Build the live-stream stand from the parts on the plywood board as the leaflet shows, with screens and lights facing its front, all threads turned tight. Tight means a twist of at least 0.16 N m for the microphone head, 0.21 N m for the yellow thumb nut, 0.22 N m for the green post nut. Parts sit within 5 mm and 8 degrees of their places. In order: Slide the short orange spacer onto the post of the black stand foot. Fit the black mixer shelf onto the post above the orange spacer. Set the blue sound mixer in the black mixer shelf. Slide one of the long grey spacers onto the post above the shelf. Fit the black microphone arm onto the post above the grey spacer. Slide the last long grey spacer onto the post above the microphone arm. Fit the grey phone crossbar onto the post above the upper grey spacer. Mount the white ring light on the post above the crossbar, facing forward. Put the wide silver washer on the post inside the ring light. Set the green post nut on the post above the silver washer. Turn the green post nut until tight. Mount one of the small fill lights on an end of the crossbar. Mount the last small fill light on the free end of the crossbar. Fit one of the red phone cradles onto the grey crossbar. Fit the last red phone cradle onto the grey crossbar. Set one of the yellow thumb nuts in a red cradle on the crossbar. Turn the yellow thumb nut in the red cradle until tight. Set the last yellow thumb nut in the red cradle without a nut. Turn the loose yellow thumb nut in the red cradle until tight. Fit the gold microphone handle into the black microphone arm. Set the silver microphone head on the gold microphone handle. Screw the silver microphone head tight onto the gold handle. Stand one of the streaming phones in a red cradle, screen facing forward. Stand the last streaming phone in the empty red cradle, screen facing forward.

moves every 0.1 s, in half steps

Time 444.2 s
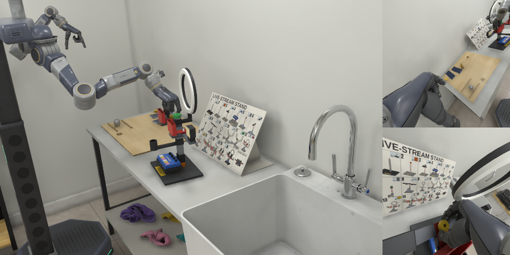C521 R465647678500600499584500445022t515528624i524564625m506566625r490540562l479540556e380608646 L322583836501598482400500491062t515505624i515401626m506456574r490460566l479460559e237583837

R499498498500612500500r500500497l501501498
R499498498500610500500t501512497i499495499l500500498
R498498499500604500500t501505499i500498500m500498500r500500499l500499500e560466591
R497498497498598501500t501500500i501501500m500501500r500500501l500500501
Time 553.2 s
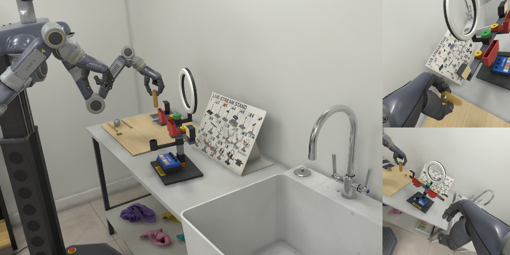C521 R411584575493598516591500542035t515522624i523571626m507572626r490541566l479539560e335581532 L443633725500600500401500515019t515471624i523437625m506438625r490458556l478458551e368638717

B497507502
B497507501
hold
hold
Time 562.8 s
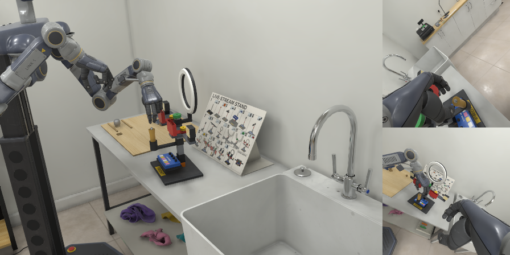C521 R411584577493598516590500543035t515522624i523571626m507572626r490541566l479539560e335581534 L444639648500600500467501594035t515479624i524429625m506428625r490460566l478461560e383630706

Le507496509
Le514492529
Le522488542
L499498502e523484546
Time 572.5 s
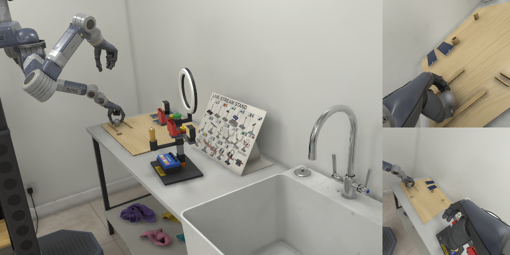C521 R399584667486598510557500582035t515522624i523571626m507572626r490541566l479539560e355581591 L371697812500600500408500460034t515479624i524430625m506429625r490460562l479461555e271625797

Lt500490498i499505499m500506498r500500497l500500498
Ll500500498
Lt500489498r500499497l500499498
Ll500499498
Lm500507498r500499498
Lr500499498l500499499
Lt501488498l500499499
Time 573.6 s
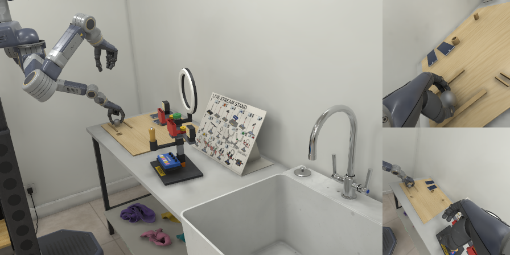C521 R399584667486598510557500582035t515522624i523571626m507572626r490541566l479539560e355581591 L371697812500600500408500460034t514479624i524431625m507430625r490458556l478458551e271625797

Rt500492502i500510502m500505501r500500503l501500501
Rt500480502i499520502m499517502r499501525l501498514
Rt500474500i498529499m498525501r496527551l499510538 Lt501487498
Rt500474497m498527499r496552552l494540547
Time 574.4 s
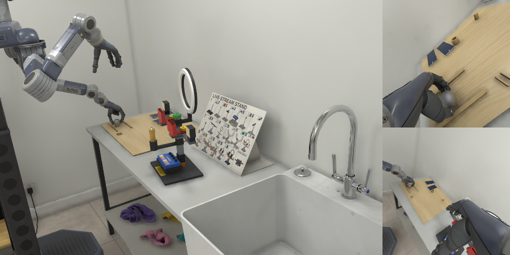C521 R399584667486598510557500582096t515488623i521604625m504606625r487605622l471600605e355581591 L371697812500600500408500460034t514479624i524430625m507429625r489457556l478458551e271625797

L498492501
L498480501
L499468498500498500500e499492511
L503458495500492500500e502494506
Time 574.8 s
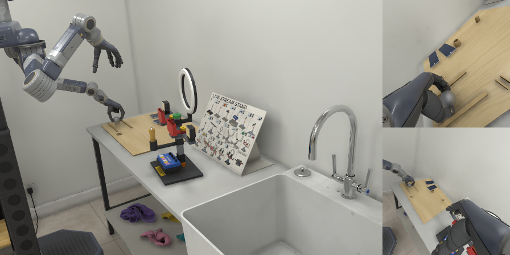C521 R399584667486598510557500582096t515488623i521601626m504607625r488607622l471604602e355581591 L371692811500600500409500459034t514479624i524430625m507429625r489457556l478458551e270624798

L509450489500484500500e508502498
L518442483500478500500
L523438477500472500500
L527438472500466500500
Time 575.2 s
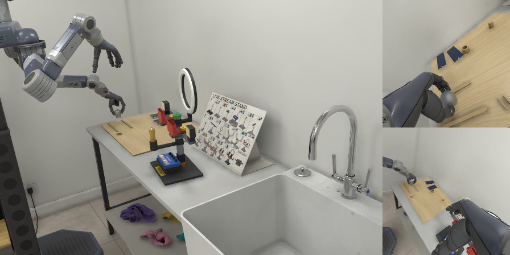C521 R399584667486598510557500582096t515488623i521601626m504607625r488607622l471604602e355581591 L376679807500600500418500443034t515479624i524430625m507429625r489457556l478458551e274625796

L529440469500464500500
L529444471500464500500e561490502
L528448474500464500500
L528450474500464500500
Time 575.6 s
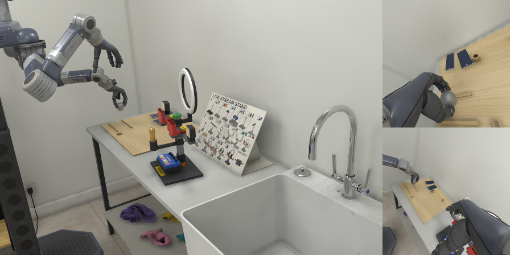C521 R399584667486598510557500582096t515488623i521601626m504607625r488607622l471604602e355581591 L383667801500600500437500422034t515479624i524430625m507429625r489457556l478458551e286624796

L527452472500464500500
L526452474500464500500
L526452474501464502500
L528452474501464502500
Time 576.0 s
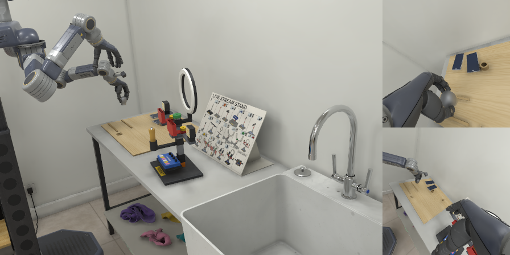C521 R399584667486598510557500582096t515488623i521601626m504607625r488607622l471604602e355581591 L389656795500600500461500408034t515479624i524430625m507429625r489457556l478458551e302620794

L527450472500464500500
L527450472500464500500e573460480
L529446471500466500500e574454475
L531442471500466500500e574452467
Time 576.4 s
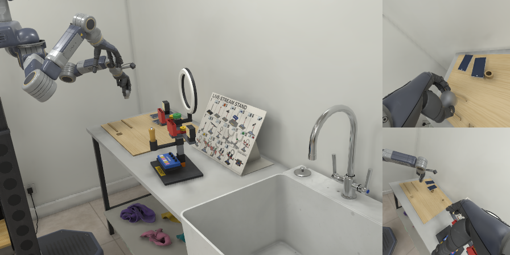C521 R399584667486598510557500582096t515488623i521601626m504607625r488607622l471604602e355581591 L397645788500600500488500401034t515479624i524430625m507429625r489457556l478458551e319612789

L533442468500466500500
L533440468500468500500
L529446471500476500500
L521458478500484500500
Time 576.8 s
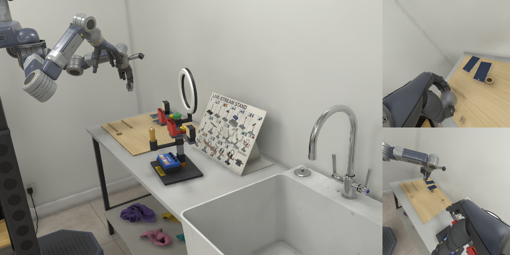C521 R399584667486598510557500582096t515488623i521601626m504607625r488607622l471604602e355581591 L404633782500600500509500400034t515479624i524430625m507429625r489457556l478458551e333601780

L509474487500490500500t502486497
hold
hold
L497498503
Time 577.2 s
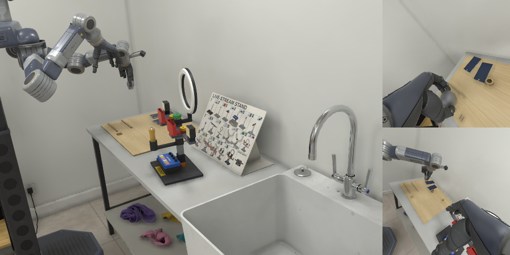C521 R399584667486598510557500582096t515488623i521601626m504607625r488607622l471604602e355581591 L405631781500600500512500401033t515478624i524430625m507429625r489457556l478458551e336598777

hold
B500498497
B499490487
B497480474
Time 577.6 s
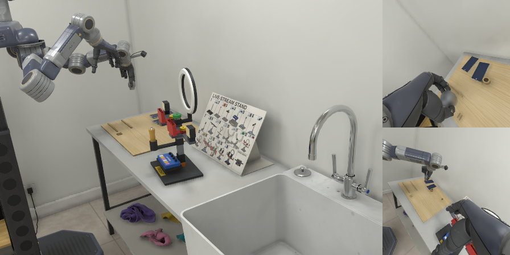C521 R399583663486599510559500581096t515488623i521601626m504607625r488607622l471604602e354581588 L408631776500600499510499400033t515478624i524430625m507429625r489457556l478458551e338598775

B496470461
B494461449
B492454440
B491449434
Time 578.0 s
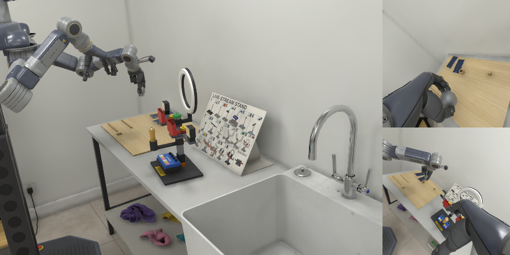C521 R399584625488598512572500570096t515488623i521601626m504607625r488607622l471604602e343581563 L426631736500600500493500400033t515478624i524430625m507429625r489457556l478458551e355598750

B491447431
B491448431
B491450433
B492453438
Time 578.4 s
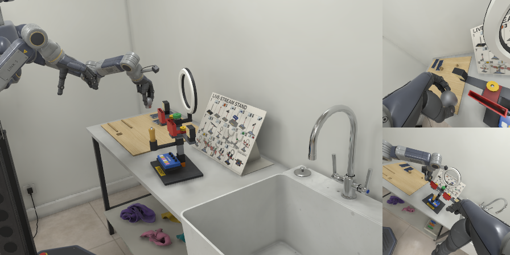C521 R389584580491598515585500553096t515488623i521601626m504607625r488607622l471604602e321581531 L439631682499600500473500404034t515478624i524430625m507429625r489457556l478458551e372598711

B494459447
B495468457
B497477469
B499487483
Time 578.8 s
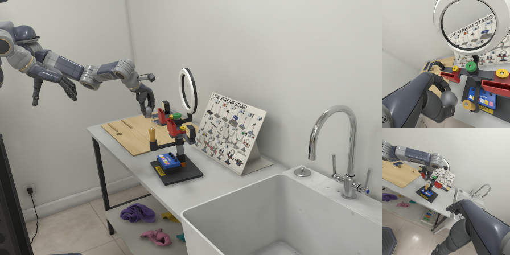C521 R379584555493598516590499543096t515488623i521601626m504607625r488607622l471604602e304580513 L441631651500600501461500408034t515478624i524430625m507429625r489457556l478458551e379598685

L499500511
hold
hold
Lt500486497
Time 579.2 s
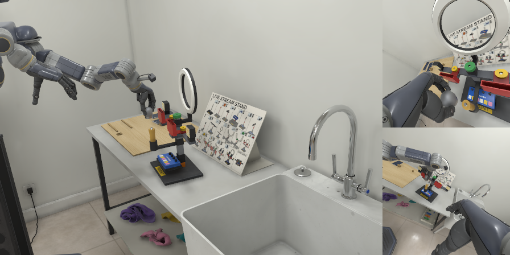C521 R379584557493599515590500543096t515488623i521601626m504607625r488607622l471604602e303580512 L441631653499600500461499408033t515478624i524430625m507429625r489457556l478458551e379598683

hold
hold
hold
hold
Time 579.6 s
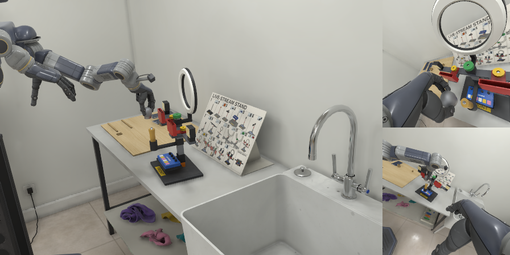C521 R379584555493598516591500542096t515488623i521601626m504607625r488607622l471604602e303581512 L441631651500600500461500408033t514478624i524430625m507429625r489457556l478458551e379598683

hold
R506506515502500499500t500511501i500495500m500492500r500492500l501495503 L498514507
R515518523504502501500t500516501i500491500m500488500r500488500l501492504 L498528507
R526530534507504504500t500515501m500488500r500489500 L498532507
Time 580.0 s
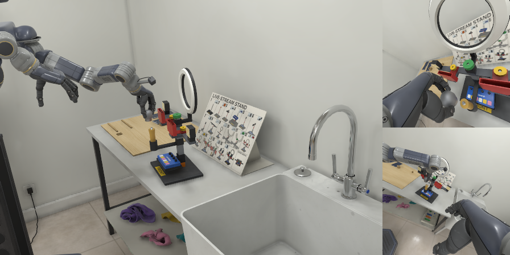C521 R381587559492598518591500542080t515500624i520593627m504598625r488598622l472598605e305582512 L441635652500600500461500408033t514478624i524430625m507429625r489457556l478458551e378599683

R538540546510504506500t500512500m500488500r500489500l500492504 L498530509
R545546558514506505500t500513500i501494499m500488500r500489500l500494503 L500518508499500498500
R549550563516508506500t500513500i500490500m500488500r500489500l500487503e543528507
R549552565519508507500t500511500i500490500m500488500r500489500l500485501e546528510
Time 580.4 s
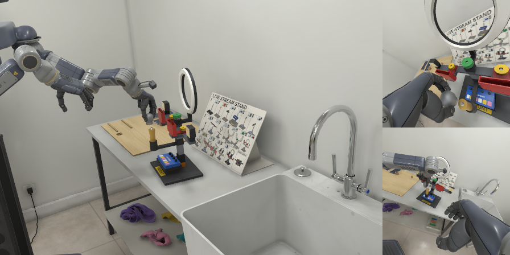C521 R392597572488595529593501537054t515515624i521585626m504583625r488585622l472586610e314587513 L441638653500600500461500408033t514478624i524430625m507429625r489457556l478458551e377601684

R549554563521508507500t500503500i500490500m500490500r500489500l500489500e545536514
R551554563522510506500t500502500i500495500m500495500r500495500e543544519
R551554563524512506500t500501500i500495500m500496500r500495500l500500499e542546526 L496498501
R551554563524512506500i500498500m500499500l500499500e539548529
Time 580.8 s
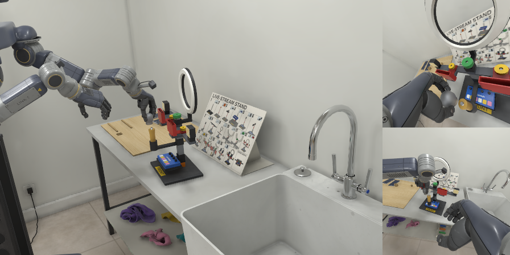C521 R403610586485587547595500531043t515518624i521577626m504575625r488576622l472579609e323596517 L441638653500600500461500408033t514478624i524430625m507429625r489457556l478458551e377601684

R551554563524510506500t501511498i500493499m500496499e536550532
R551554563527510507500t500503500i500497500m500499500e535550536
R550556561527512507500t500499500i500499500l500499500
R550556561526512505500
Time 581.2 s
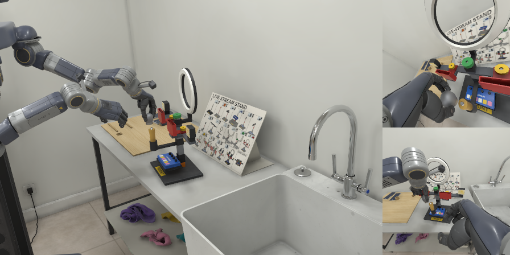C521 R415622600484575564597501524037t515521624i521574626m504574625r488575622l472577609e331607525 L441638653500600500461500408033t514478624i524430625m507429625r489457556l478458551e377602684

R551556563526512503500m500501500
R551556563526512503500
R551554563526512503500e526540549
R550554561524512504500
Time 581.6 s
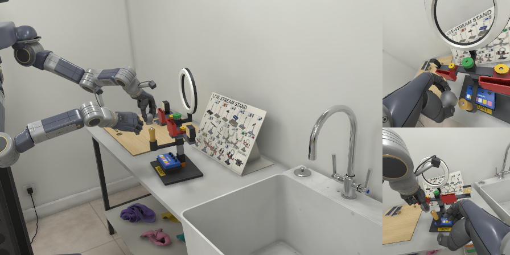C521 R427633615487560579599500516040t515519624i521575626m504575625r488575622l472577609e337617536 L441638653500600500461500408033t514478624i524430625m507429625r489457556l478458551e377602684

R550556561521510502500
R551556563521510502500
R551554563519510501500
R547550558516508500500
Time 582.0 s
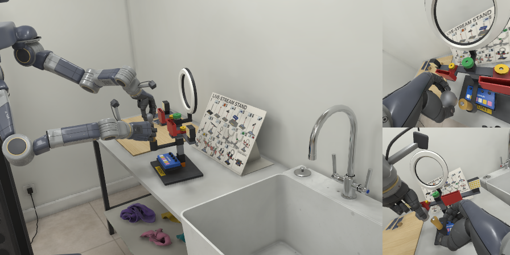C521 R438645629490548587599501511040t515519624i521575626m504575625r488575622l472577609e344623549 L441638653500600500461500408033t514478624i524430625m507429625r489457556l478458551e377602684

R540544549513508501500
R529532538508506500500 Lt502486497i499506499
R519520524506504498500
R510508512
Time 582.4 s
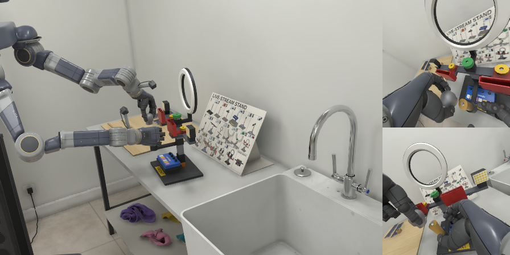C521 R444652637493542590600500508040t515519624i521575626m504575625r488575622l472577609e349626558 L441638653500600500461500408033t515478624i524430625m507429625r489457556l478458551e377602684

hold
R500498500500502500500
hold
hold
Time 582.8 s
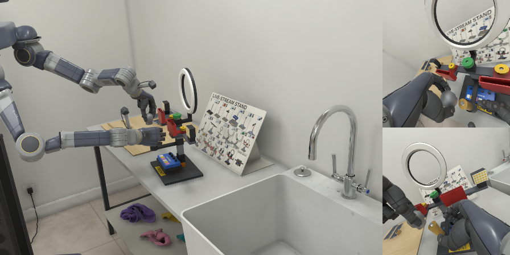C521 R444652637493542591600500507040t515519624i521575626m504575625r488575622l472577609e349626559 L441638653500600500461500408033t515478624i524430625m507429625r489457556l478458551e377602684

R496502509
R495508520
R495512528e511498511
R494512533
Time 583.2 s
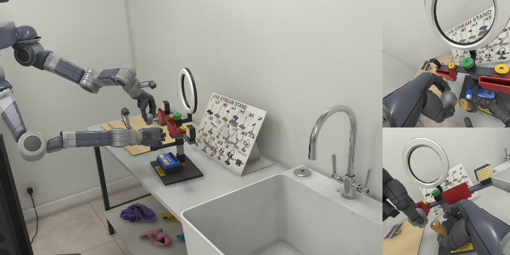C521 R444654641493542591600500507040t515519624i521575626m504575625r488575622l472577609e350626560 L441638653500600500461500408033t515478624i524430625m507429625r489457556l478458551e377602684

R496510530
R494510524
R495506520
R497506518
